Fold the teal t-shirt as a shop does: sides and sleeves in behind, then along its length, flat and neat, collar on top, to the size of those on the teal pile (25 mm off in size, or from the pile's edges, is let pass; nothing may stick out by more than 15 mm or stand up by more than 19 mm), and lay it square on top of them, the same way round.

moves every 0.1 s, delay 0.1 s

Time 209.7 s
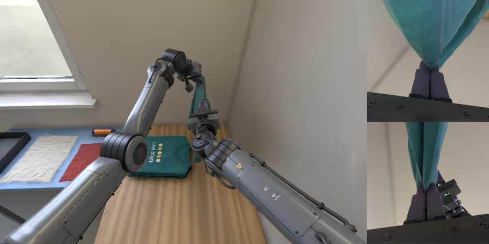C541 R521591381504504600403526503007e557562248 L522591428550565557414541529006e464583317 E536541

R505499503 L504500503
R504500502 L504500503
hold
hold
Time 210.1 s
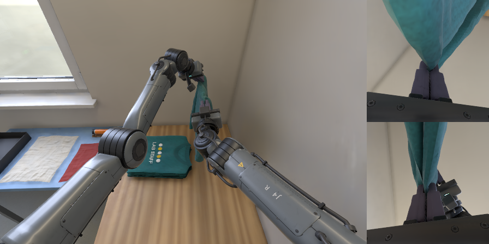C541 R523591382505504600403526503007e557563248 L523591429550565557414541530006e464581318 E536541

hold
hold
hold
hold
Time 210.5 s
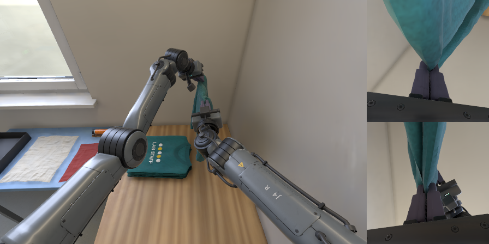C541 R523591382504504600403526503007e557563248 L523591429550565557414541530006e464580318 E536541

hold
hold
R500502500 L500503500
R500508500e499508500 L500508500e500510500
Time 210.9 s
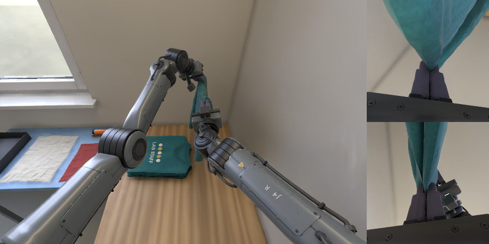C541 R523591382504504600403526503007e557563248 L523591429550565557414541530006e464581317 E536541

R500516500e499516500 L500515500e500517500
R500521500e500522500 L500522500e500522500
R500524500e500524500 L500525500e500525500
R500529500e500527501 L500529500e500528499
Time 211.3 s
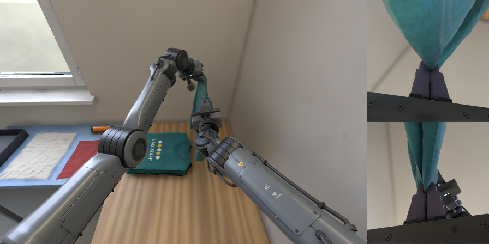C541 R523591382504504600403526503007e557562248 L523591429550565557414541530006e464581317 E536541

R500526500e500524501 L500525500e500525499
R500521500e500521500 L500520500e500521500
R500520500e500521500 L500519501e500521500
R500521500e500522500 L500522501e500522500
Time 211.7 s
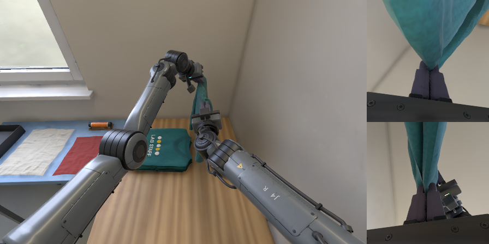C541 R523592382505504600403526503007e557563248 L523592429550565557414541530006e465582317 E536541

R500522500e500522500 L500523500e500522500
R500522500e500522500 L500521500e500522500
R500521500e500521500 L500520500e500522500
R500518500e501519500 L500517500e500519500
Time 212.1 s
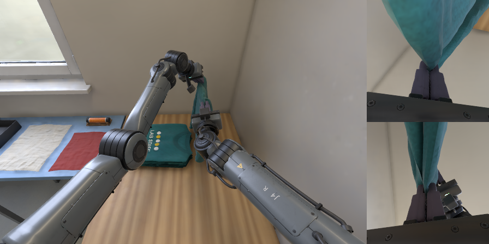C541 R523592382505504600403526503007e557563249 L523592429550565557414541530006e465582317 E536541

R500512500e501515499 L500512500e500514501
hold
L500501501
hold
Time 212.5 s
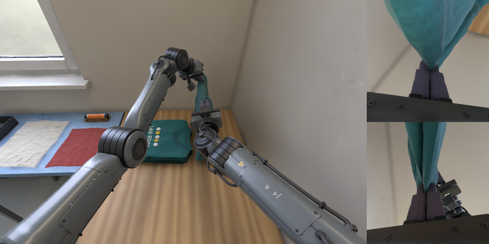C541 R523590382504504600403526503007e557562248 L523590429550565557414541530006e465580318 E536541

hold
hold
hold
hold
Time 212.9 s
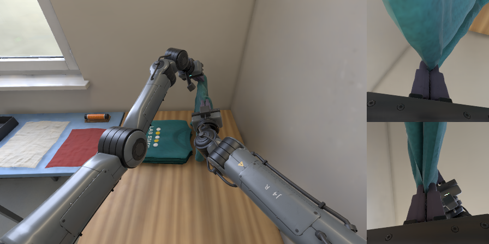C541 R523590382504504600403526503007e557562248 L523591429550565557414541530006e464580318 E536541

hold
hold
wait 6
B495506501
B487518503
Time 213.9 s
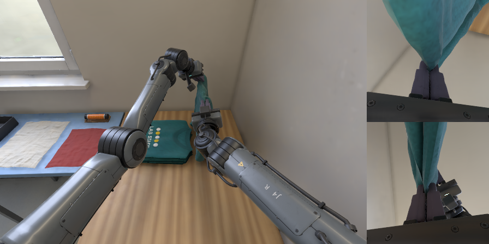C541 R523591382504504600403526503007e557562248 L523591429550565557414541530006e464580318 E536541

B478528505
B475533506
B478530505
B486519502
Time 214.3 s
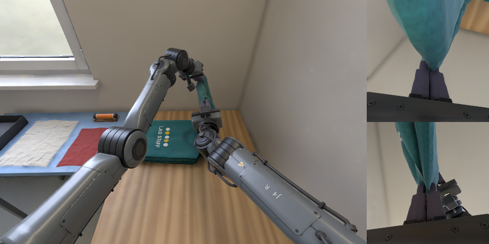C541 R522591382504504600403526503007e556562249 L523591429550565557414541529006e463580318 E536541

hold
hold
hold
hold
